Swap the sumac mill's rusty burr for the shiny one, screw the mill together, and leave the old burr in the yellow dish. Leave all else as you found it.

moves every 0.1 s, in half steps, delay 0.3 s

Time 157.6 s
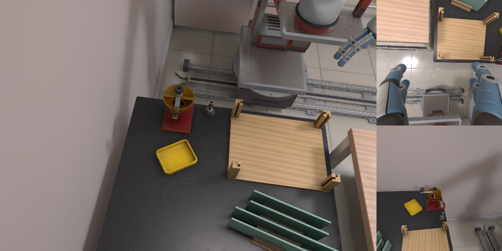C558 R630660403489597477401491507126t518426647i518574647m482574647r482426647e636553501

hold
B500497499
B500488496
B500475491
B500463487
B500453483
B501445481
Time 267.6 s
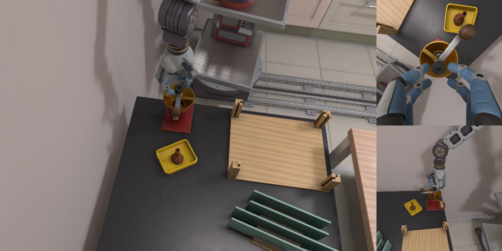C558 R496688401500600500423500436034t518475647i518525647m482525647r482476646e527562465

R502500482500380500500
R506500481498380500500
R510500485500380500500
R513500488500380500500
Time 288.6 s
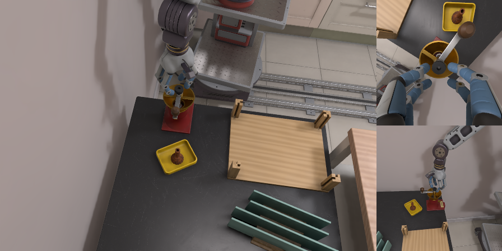C558 R496689401500600500418500442034t518475647i518525647m482525647r482476646e527562465

R498500482500382500500r500499500
R502500482500384500500
R506500481498384500500
R510500485498384500500
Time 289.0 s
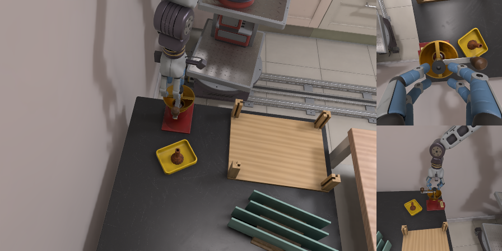C558 R494689398500600500492500400034t518475647i518525647m482525647r482475647e526564463

R513500488500384500500
R515500490500382500500
R517500492500382500500
R518500498498384500500
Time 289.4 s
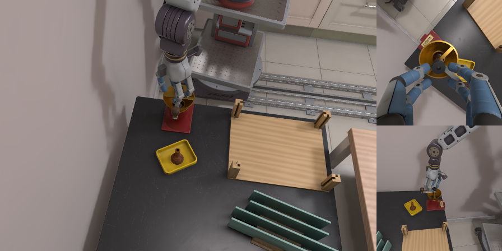C558 R495689394500600500570500429034t518475647i518525647m482525647r482475646e526565461

R516500502498384500500
R517500506500384500500
R517500508500384500500
R513500506500408500500
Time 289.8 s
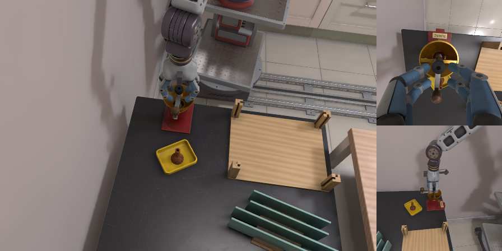C558 R499689393500600500600500508034t518475647i518525647m482525647r482475646e528566460

R504500503498454500500
hold
hold
hold
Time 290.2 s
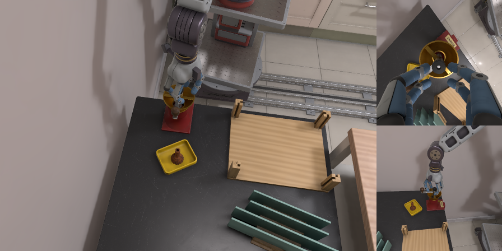C558 R502689394500600501569500573034t518475647i518525647m482525647r482475646e529564461

R500500500500502500500t500504500i500496500m500496500r500503500
R500500500502506500500t500507500i500493500m500493500r500506500
R498500500502510500500t500510500i500490500m500490500r500510500
R498500498500518500500m500490500r500511500
R493500495500546500500t500499500i500499500m500495500r500505500
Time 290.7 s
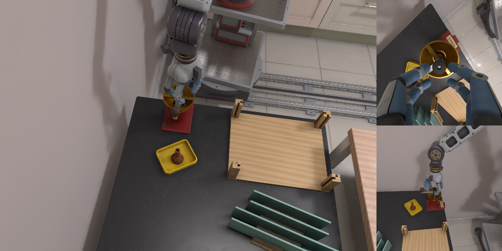C558 R502689394500600500568500574034t518475647i518525647m482525647r482475646e529564461

R489500493500578500500t500499499i500500499m500496500r500505500
R485500494500600500500t500510497i500487496m500491497r500508497
R483500496500612500500t500523491i500469486m500475487r500525488
R484502498500616500500t500533483i500455473m500463474r500537475
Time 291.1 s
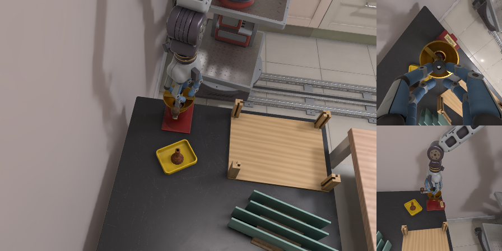C558 R501689394500600500580500560023t518481648i518520648m482514647r482485646e529565460

R484500502500616500500t500534480i500452468m500466474r500534475
R485500506502618500500t500535480
R485500510502618500500
R487500512500618500500
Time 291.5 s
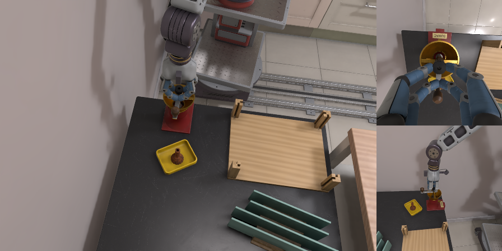C558 R498689393500600500599500484020t518483647i518518647m482505643r482495643e527566460

R492500513500616500500
R496500515500612500500
R498500514500606500500
R500500512500594500500
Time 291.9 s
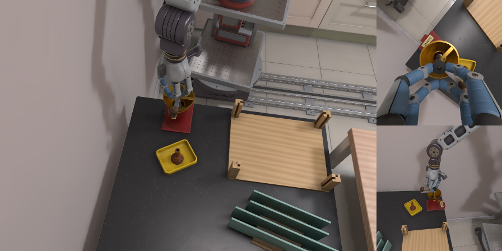C558 R495689395500600500551500414019t518483647i518518647m482504642r482495643e526565461

R502500512500584500500
R503500510500574500500
R505498507500564500500
R505500505500556500500
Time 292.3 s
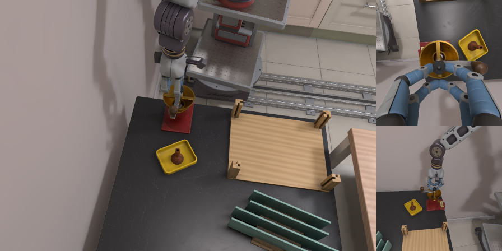C558 R494689399500600500477500403019t518483647i518518647m482504642r482495643e526564463

R505500505500552500500
R505498505500552500500
R504500503500552500500
R506500503500550500500
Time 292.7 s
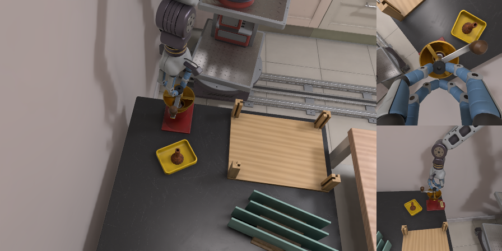C558 R495689401500600500433500425019t518483647i518518647m482504642r482495643e526563464

R506498503500550500500
R506500503500550500500
R506500501500550500500
R506500501500552500500
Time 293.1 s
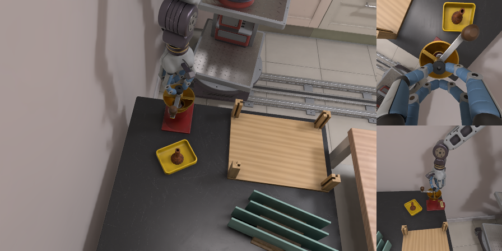C558 R497689402500600500410500456019t518483647i518518647m482504642r482495643e527562465

R508500501500552500500
R508500499502550500500
R508500499502550500500
R508500499500552500500
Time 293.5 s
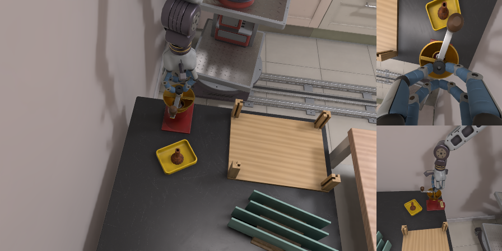C558 R498689402500600499400500492019t518483647i518518647m482504642r482495643e528562465

R506500499500552500500
R506500497500552500500
R506500497500548500500
R506500497500536500500
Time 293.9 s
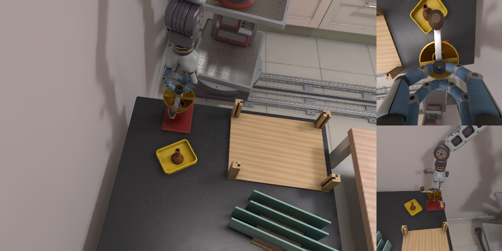C558 R500689402500600500404500529019t518483647i518518647m482504642r482495643e529561465

R504500497500526500500
R502500500500520500500
R502500500500518500500
R502500500500518500500i499453469
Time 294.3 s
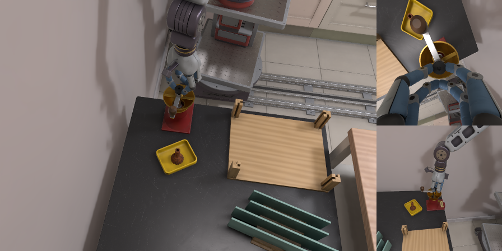C558 R501689401500600500419500559019t517483647i518518647m482504642r482495643e529561465

R500500500500498500500
Rt502535480i499453469
Rt502534480i499453469
Ri499453469
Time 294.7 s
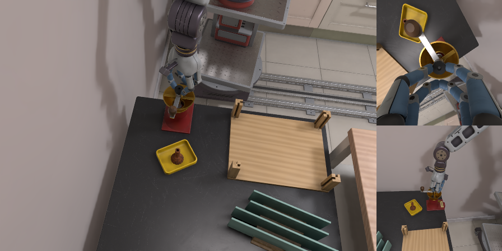C558 R502689401499600500428500569019t517483647i518518647m482504642r482495643e530562465

Ri499453469
Rt501528485i499460477m500473482r500527482
Rt500511496i499483494m500489495r500511495
Rt500499500i500500501m500499500r500501500
Ri500501500m500501500r500499500
Rt500499500
Ri500500499m500500499r500500499
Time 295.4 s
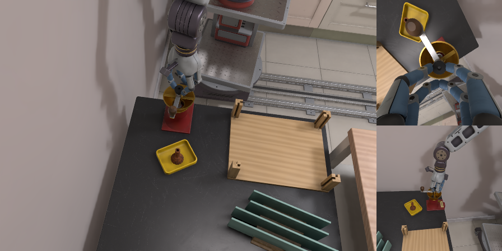C558 R501689401499600500425500566021t518482647i518519647m482505643r482494643e530562465

Rt500498499i500501499m500501499r500498499
Rt501494499i500505499m500509501r500491501
Rt501490499i500509499m500516502r500485502
Rt501489500i500511499m500520503r500481503
Rt500490500i500510500m500519502r500482502
Rt500495501i500505501m500513502r500488502
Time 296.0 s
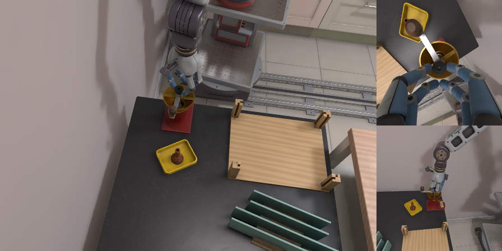C558 R501689401499600500425500566028t518478646i518522647m482508643r482490643e530562465

Rt500499500r500493501
hold
R500498500t500501500
R500486500i500500499
